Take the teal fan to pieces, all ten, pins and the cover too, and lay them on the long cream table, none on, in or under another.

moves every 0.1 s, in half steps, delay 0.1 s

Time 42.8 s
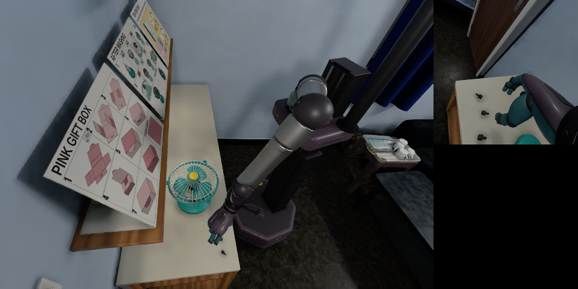C547 R519711331496600502437499422049t515515624i524579626m506578625r490540566l479539559e570580366

R453410588498508499500t500502500i500497500
R450418596498510499500
R446426600498510499500t501510499i500494499m500495499r500501498l500500498
R444436606497510498500t500503500i500498500m500498500r500501500l501500500
R442446609497510498500t500499500i500501500m500501500r500500501l500500501e451452594
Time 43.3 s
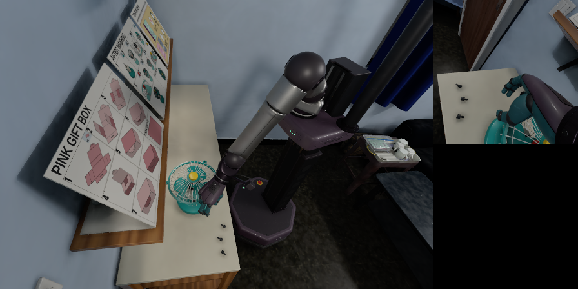C547 R508692350497600501432499427037t515521624i524573625m506573625r490540565l479539559e562561382

R440458611497510498500t500496500i500503500
R443470608498510499500m500502500
R448480599498510499500
R456488585498508499500
R465494567498506499500
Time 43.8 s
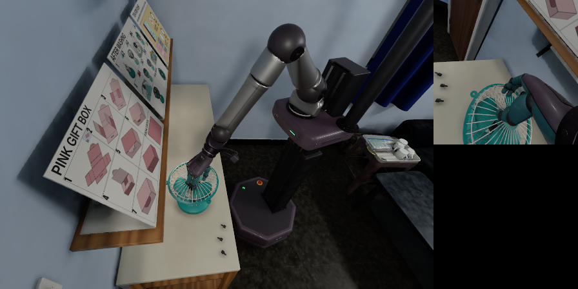C547 R495683373498600499427498432038t515520624i524573625m506574625r490540566l478539560e551553401

R474496549498506499500
R486500530
R493502515
hold
R500502503
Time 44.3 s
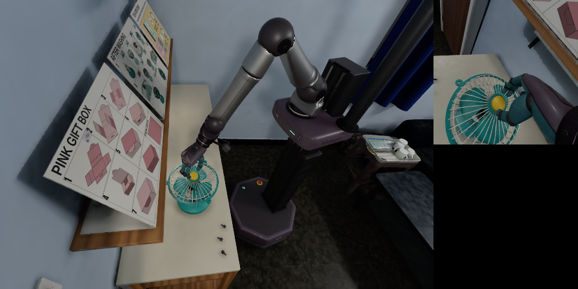C547 R489683383499600498424498435038t515520624i524574625m506574625r490540566l478539560e547553409

hold
hold
hold
R502506501
R502516501
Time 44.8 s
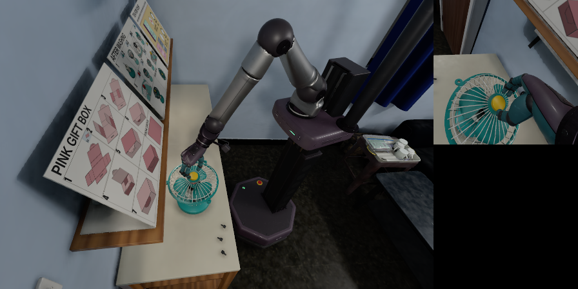C547 R489683383499600498424498435038t515520624i524574625m506574625r490540566l478539560e547553408

R502522501
R503524502
R503520502
R503514502
R502508501
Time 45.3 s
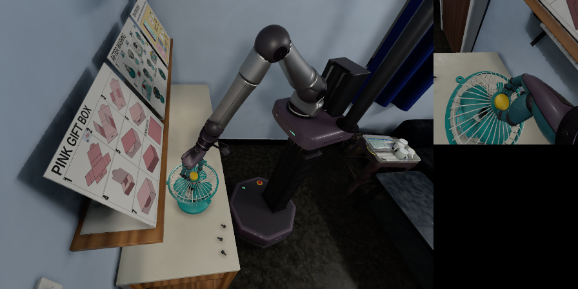C547 R489688383499600498424498435038t515520624i524574625m506574625r490540566l478539560e545556406

hold
hold
Rt500505500i500496500m500496500
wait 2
Rt500501500i500501500m500501500
Rt500506499i500499500m500499500r500500499l500500499
Rt501510498i500497499m500497499r500500497l501500497
Ri500496499m500496499
Rr500500497
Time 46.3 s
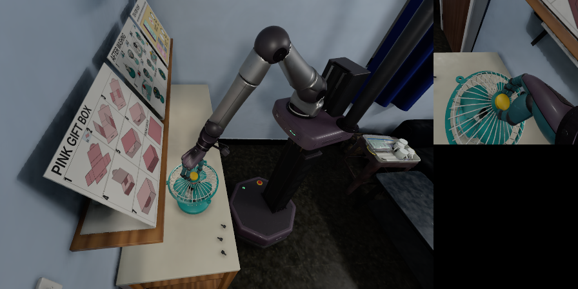C547 R489688383499600498424498435035t515521624i524572625m506571625r490540565l478539559e545557406

Rt501510498r500500497l501501497
R502500501
R503496502r500500497
R503490502r500500497l500500498
R502484501
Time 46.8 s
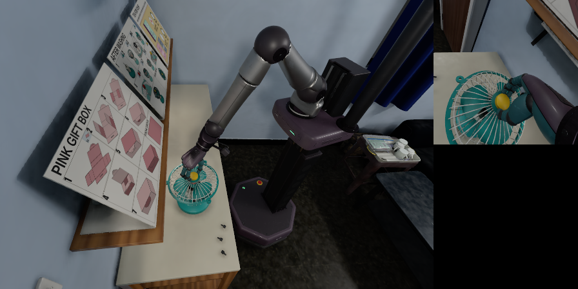C547 R489688383499600499424499435035t515521624i524571625m506571625r490540561l479540555e545557406

R500476503r500501497l500500498
R502470504e512480507
R502464504e514476511
R502462501r500501499l500501499e516474515
R502466501e512478517
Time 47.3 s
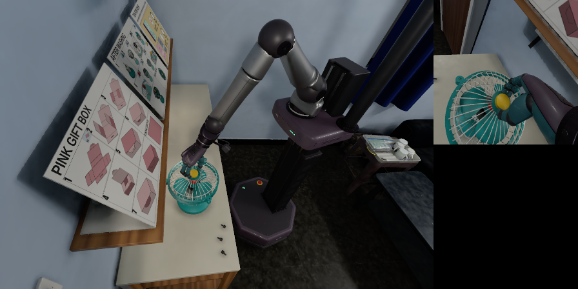C547 R489683383499600498424498435035t515521624i524571625m506571625r490541558l479540552e547553407

R502474501e510484516
R502484501m500496499r499501499l500501499e504490511
Re501496506
hold
hold
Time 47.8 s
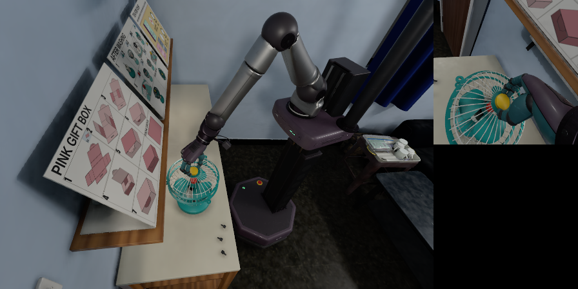C547 R489679383499600498424498435035t515521624i524571625m506571625r490542556l478542551e549550410

hold
R500494513500502500500
R496488528500506500500
R492486549500514500500
R488490567500520500500
R482494588500526500500
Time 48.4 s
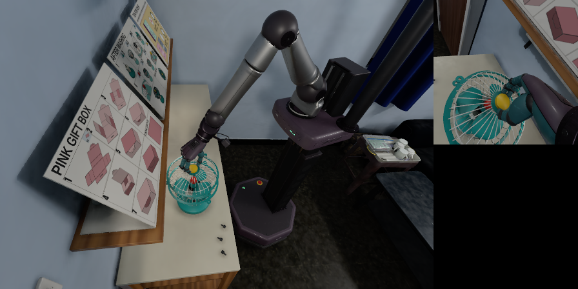C547 R488678386499600499422499437035t515521624i524571625m506571625r490542556l478542551e549548412

R477496604500530500500
R475500618500536500500
R475502625500538500500
R474504630500538500500
R472506629500538500500e479512529
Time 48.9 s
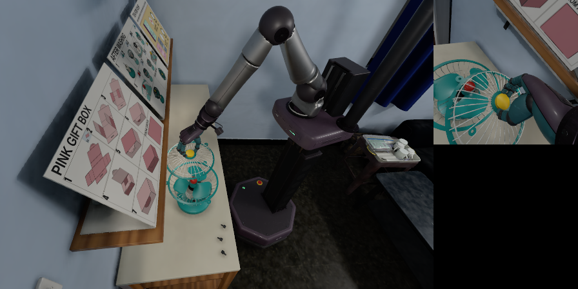C547 R483677408499600499410499457035t515521624i524571625m506571625r490542556l478542551e547548418

R472506629500538500500
R474508627502538501500
R472508629503538500500
R474510630501538498500
R472510629500538500500
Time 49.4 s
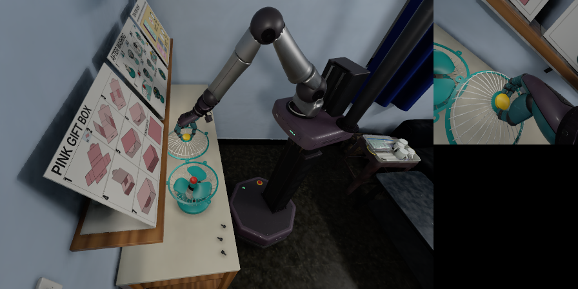C547 R477679436499600499401499485035t515521624i524571625m506571625r490542556l478542551e542551426

R474512627500538500500
R474512627500538500500e474528546
R474514627500538500500e475530551
R474516627502538501500e475532557
R474516627502538501500e479532568
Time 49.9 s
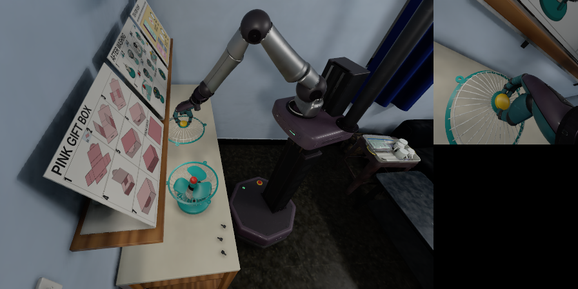C547 R470682464500600499401500514035t515521624i524571625m506571625r490542556l478542551e536556438

R475518625500538500500e483534573
R475520625500538500500e486538578
R475522623500538500500
R474524620502536501500
R477528607500534500500
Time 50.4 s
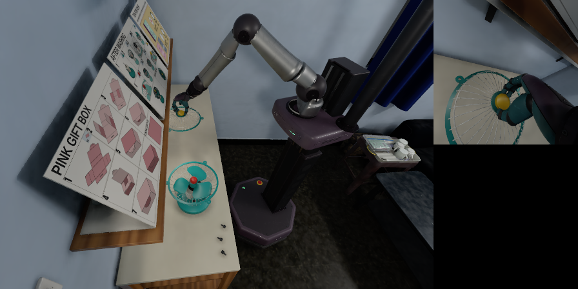C547 R463687491500600499409500542035t515521624i524571625m506571625r490542556l478542551e533564455

R481530592500528500500
R485534570500522500500
R492540549502514501500
R496554528502508501500
R500568510
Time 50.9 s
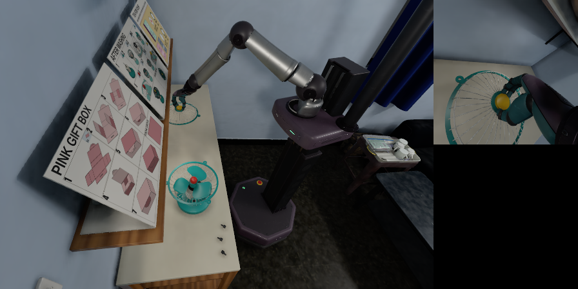C547 R459695511500600499419501559035t515521624i524571625m506571625r490542556l478542551e532574470

R502586501
R501598498
R501598498
R503590500
R503572500
